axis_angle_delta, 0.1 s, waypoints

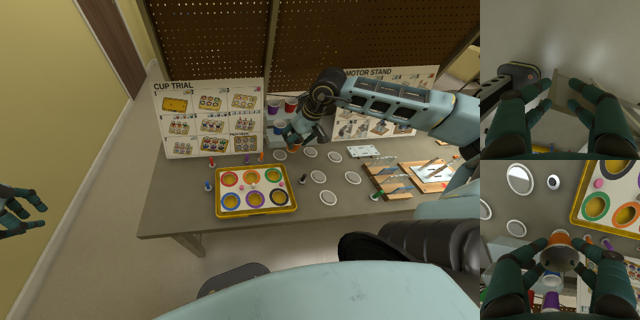R 455 -336 147, 18 0 -98, -3 100 -1, 33, tips 19 -25 130, 19 24 131, -19 24 130, -19 -24 130. L 409 420 161, 0 0 -100, 98 17 0, 24, tips 19 20 131, 19 -20 131, -19 -20 131, -19 20 131. Base. Head -18 52. Camera 124 -23 566, 58 -19 -79, -31 -95 0

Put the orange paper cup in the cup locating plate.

right position: -2.0 10.1 -2.0; rotation: 0.16 0.11 0.98 3.8; gripper: 1.9; thumb: 0.0 0.4 -0.1; index: 0.0 -0.6 -0.1; middle: 0.0 -0.7 -0.2; ring: 0.0 0.5 -0.1
left position: 0.0 0.1 0.0; rotation: 0.06 -1.00 0.02 0.1; middle: 0.0 0.0 0.0; ring: 0.0 0.0 0.0
base: 0.0 0.0 0.0
head: 0.4 0.0
